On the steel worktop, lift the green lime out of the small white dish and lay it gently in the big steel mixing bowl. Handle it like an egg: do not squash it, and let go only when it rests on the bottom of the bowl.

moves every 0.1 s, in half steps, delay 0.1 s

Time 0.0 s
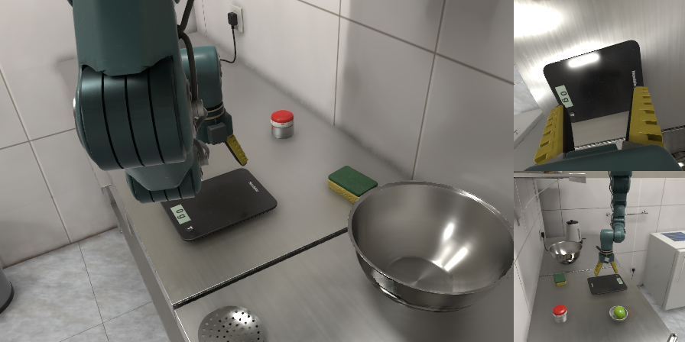C535 R469640439500600500588500548092e465584364

hold
R497498505
R493496513
R486492529
R478488544
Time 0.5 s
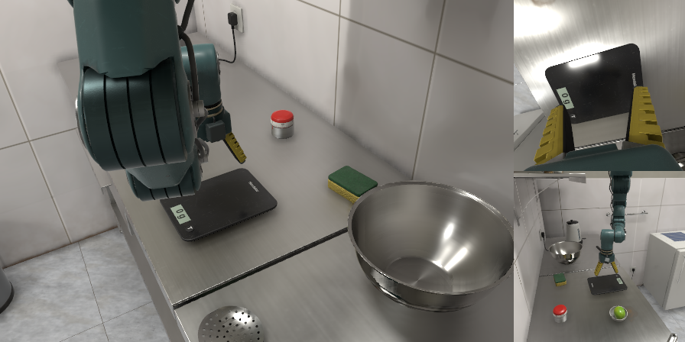C535 R468640441500600500588500548092e465584365

R466484565
R458484580
R453486591502500501500
R452488595
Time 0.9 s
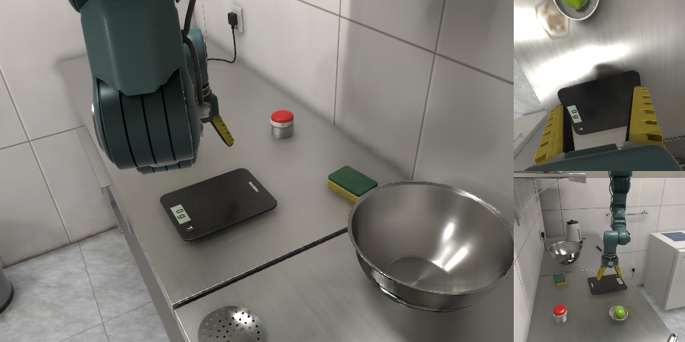C535 R460637456500600500588500548092e462583379

R452494597
R451496599
R453502591
R457506586504500501500
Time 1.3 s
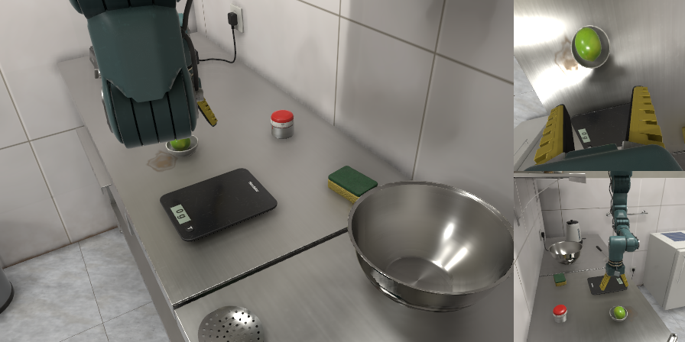C535 R449636477500600500588500548092e455577400

R462512575
R467516564
R478524546
R487530527
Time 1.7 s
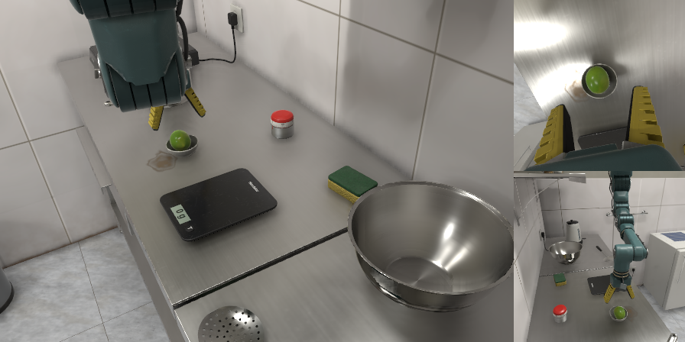C535 R441639492500600500588500548092e449569417

R494530513
R498522506
hold
R501504498
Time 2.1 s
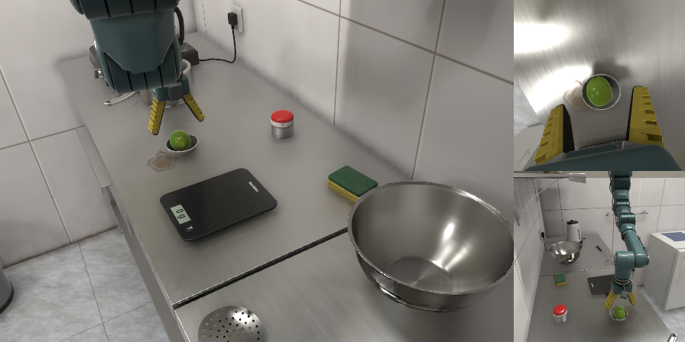C535 R440644495500600501588500548092e447566422

hold
R500502500
hold
R500500500499500502491
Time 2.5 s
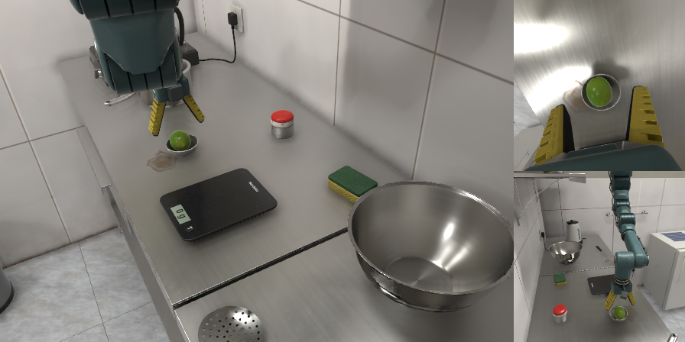C535 R440644494500600501588500548092e447566422

R500504500
R499510502500500500485
R498520501
R498530501502500501490
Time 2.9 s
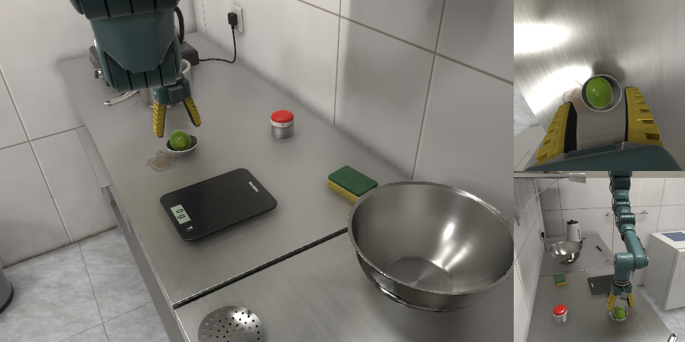C535 R440646495499600501588500548076e447566422

R500534500
R500528500500500500489
R499518502
R500514500
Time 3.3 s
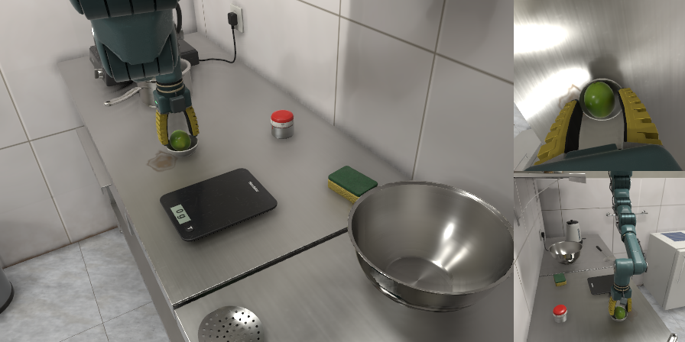C535 R440652495499600501588500548060e446565425

hold
R500502500
hold
R500500500500500500485
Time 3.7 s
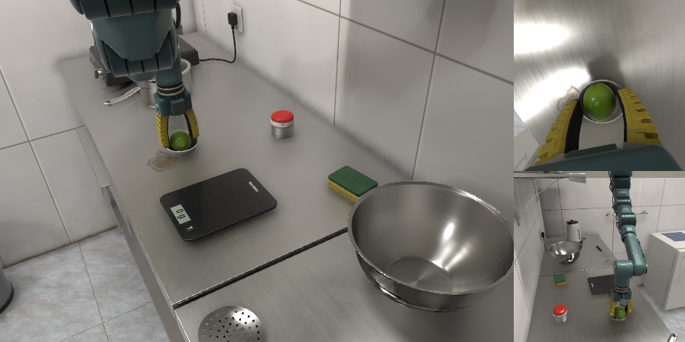C535 R440654495499600501588500548060e446565426

hold
R500500500
hold
hold
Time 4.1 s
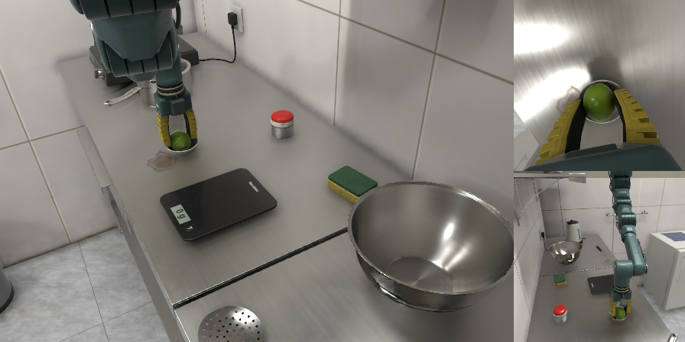C535 R440654495499600502588500548048e446565426

hold
R500492500
R500480500
R500458500
R502438499
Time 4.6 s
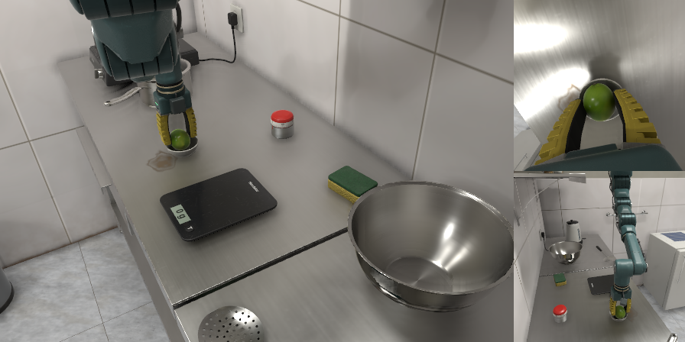C535 R440652495499600501588500548048e446565425

R508420492
R517408484
R532408471
R546418458
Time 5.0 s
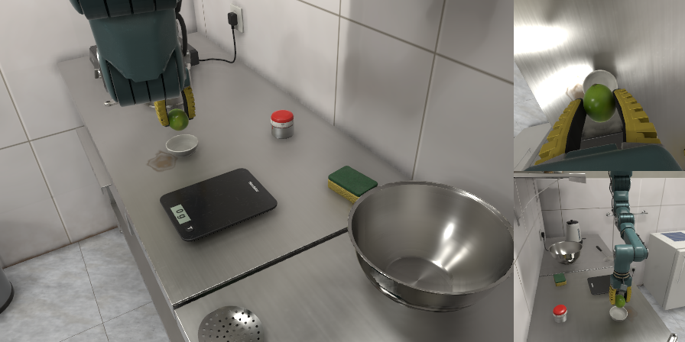C535 R442635493499600502588500548048e449567418

R560436444
R569452435
R574468431
R577480427
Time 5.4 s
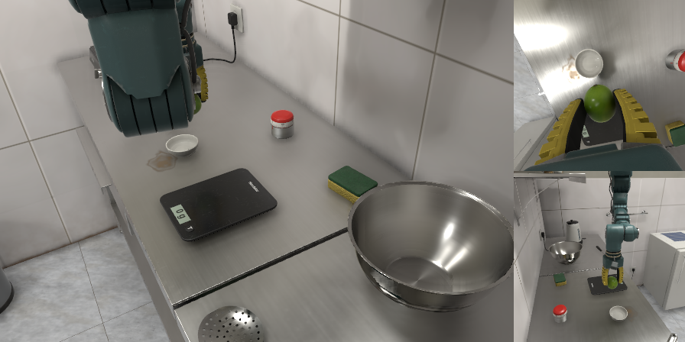C535 R454620482499600502588500548048e455571406

R580492424
R580498424
R580500426
R582502426
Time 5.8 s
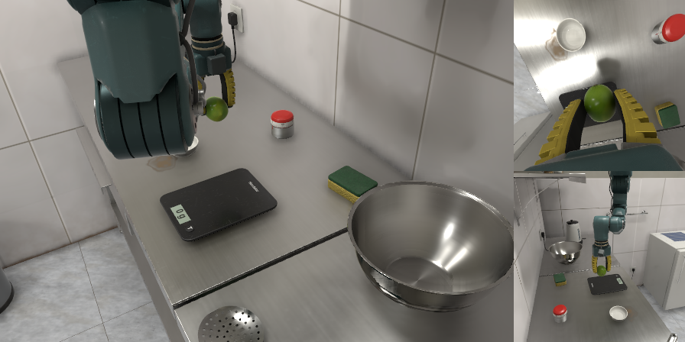C535 R469617467499600502588500548048e462575392

R582502425
R580502424
R580502426
R580502426
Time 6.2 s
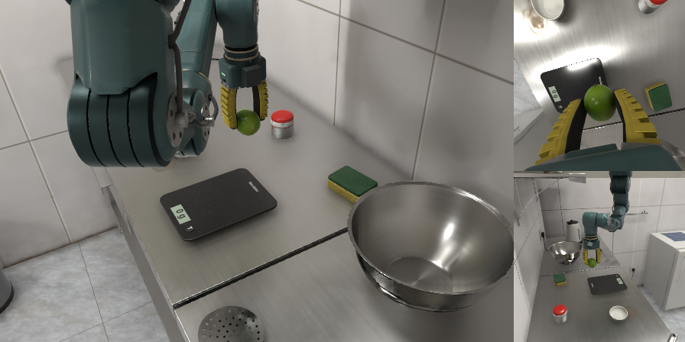C535 R488617449498600502588500548048e466578379

R580502426
R580502426
R580500426
R580500424
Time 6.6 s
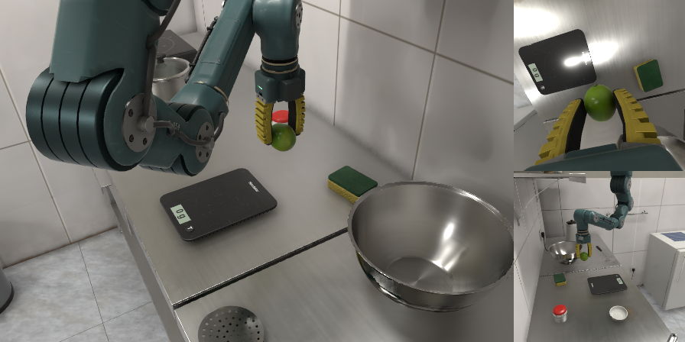C535 R505617433498600502588501548048e467579371

R580502424
R580502426
R582502426
R582502426
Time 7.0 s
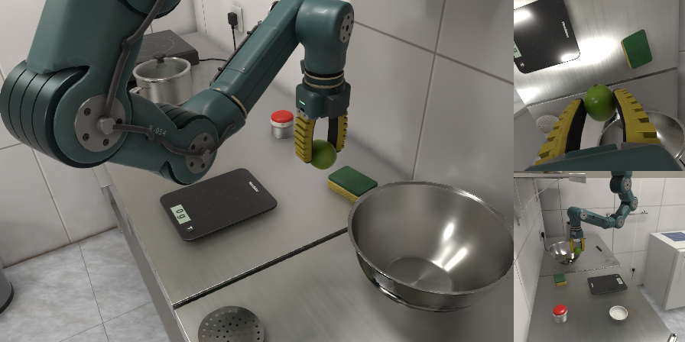C535 R523617416498600502588501548048e468579369

R580506424
R580510424
R580520426
R579528430
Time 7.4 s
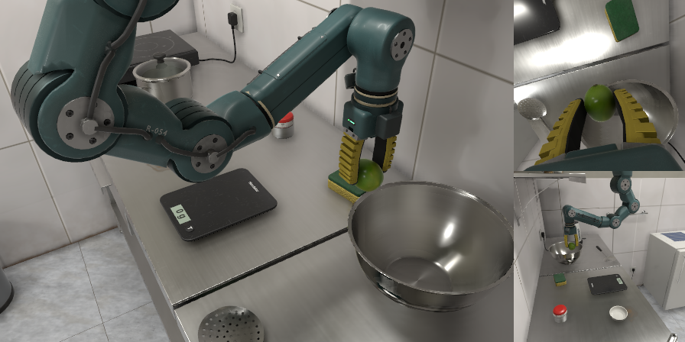C535 R540618400498600502588501548048e474579371

R571544434
R565558441
R549572455
R535580470
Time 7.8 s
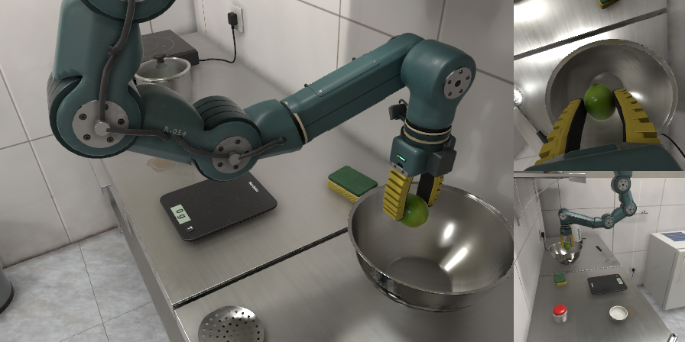C535 R555627386498600502588501548048e483580372

R519578484
R510568492
R503556497
R501544498
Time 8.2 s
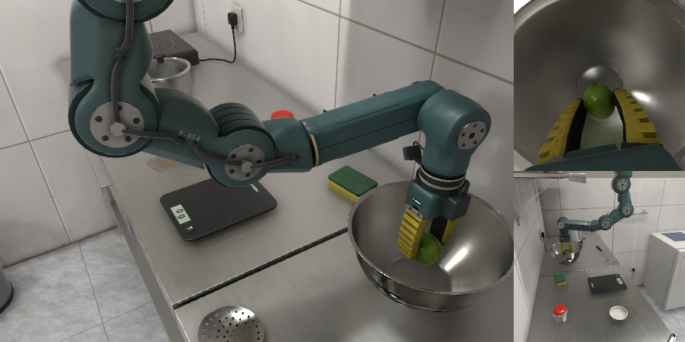C535 R560643382498600502588501548048e487583371

R500530500
R502516501
R502506501
R500502500
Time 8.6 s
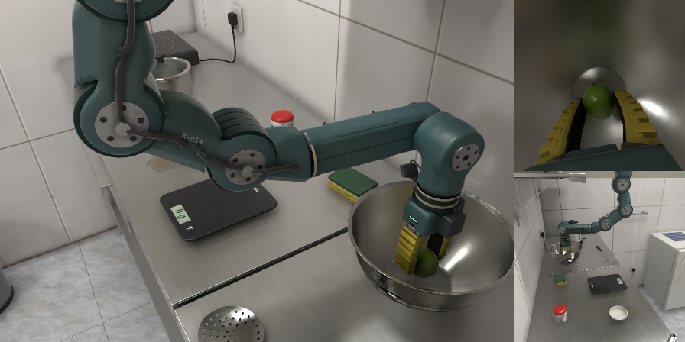C535 R560650381499600501588500548048e487584372

hold
hold
hold
R500504500
R500508500
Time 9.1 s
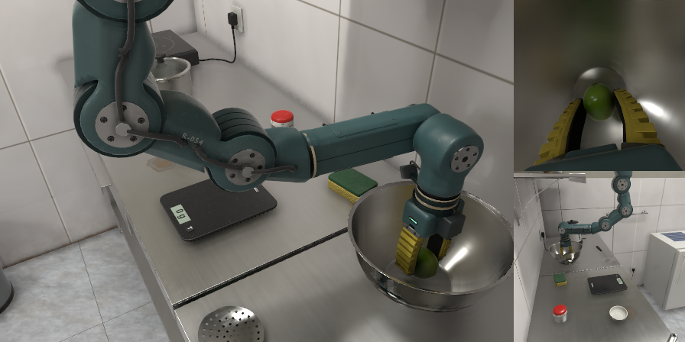C535 R560651381499600501588500548048e487584372

R500510500
R502510501
R500510500
R500508500
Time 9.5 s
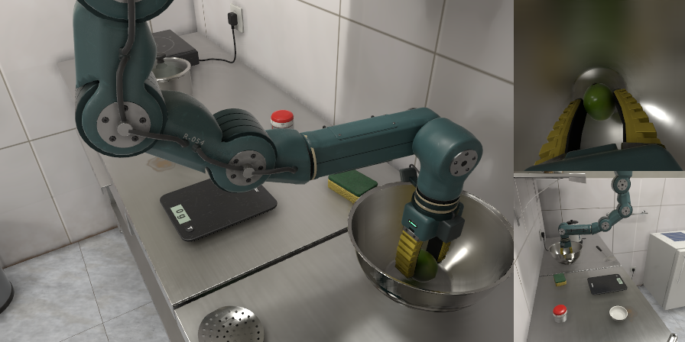C535 R560653381499600501588500548048e487585372

hold
R500502500
R500502500
R500504500
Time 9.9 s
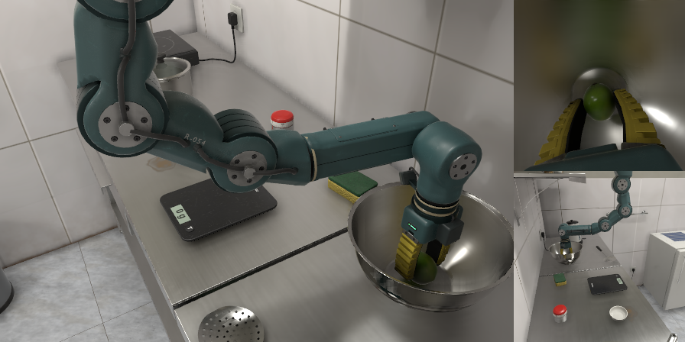C535 R560654381499600501588500548048e487585372

hold
R500502500
R500504500
hold
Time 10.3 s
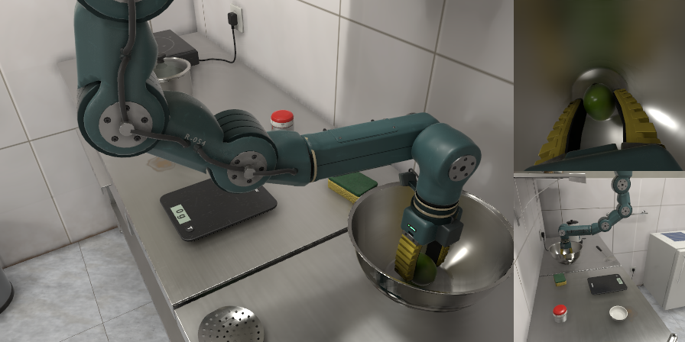C535 R560654381499600501588500548048e487585372

R500504500
R500506500
R500500500
hold
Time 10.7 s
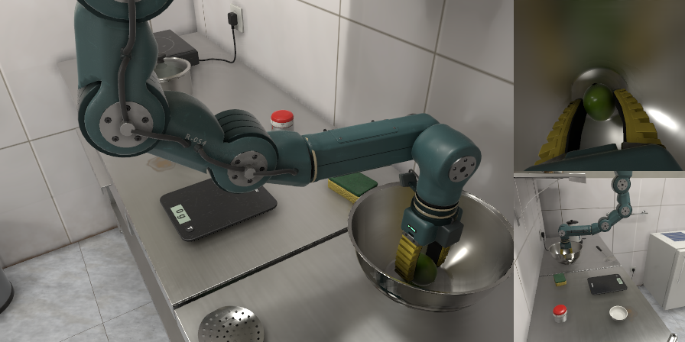C535 R560655381499600501588500548048e488585372

hold
hold
hold
hold
R500500500500500500516
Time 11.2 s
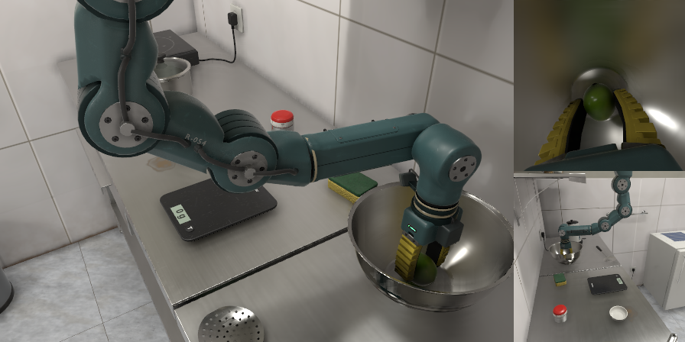C535 R560655381499600501588500548048e488585372

hold
R499500502
hold
R500500500500500500506
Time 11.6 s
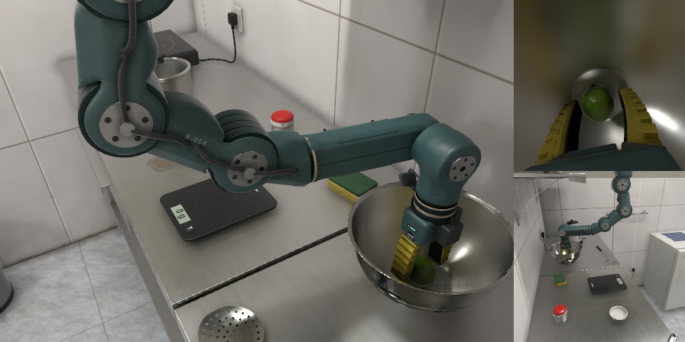C535 R560655382499600501588500548064e488585372

R500494500
R500486500
R500468500
R500452500500500500522
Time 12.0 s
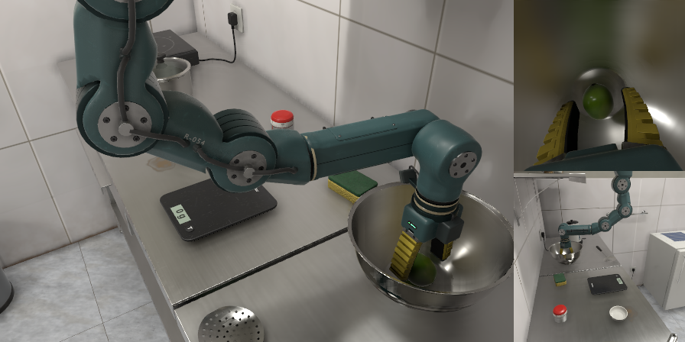C535 R560652382499600501588500548070e487585372

R500432500
R500414500
R500408500
R500410500
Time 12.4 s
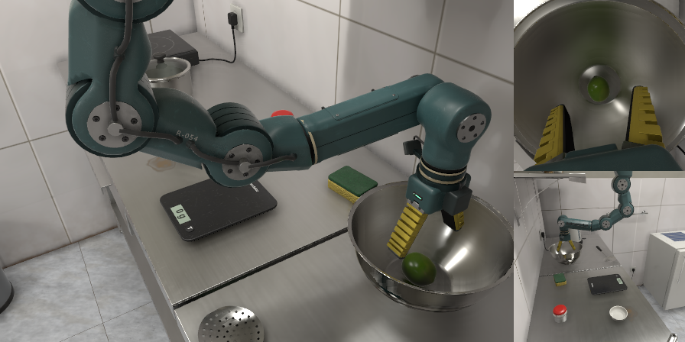C535 R560636382500600502588499548092e486582371

R500422500
R500436500
R500456500
R500472500
